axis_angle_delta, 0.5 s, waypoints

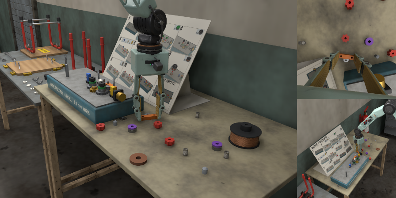R 914 127 847, 0 0 -100, -92 38 0, 63. Base. Camera 309 -644 1308, 57 73 -38, 79 -61 1

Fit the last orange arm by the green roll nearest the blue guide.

position: 0.0 0.1 2.5; gripper: 5.3
base: 0.0 0.1 0.0
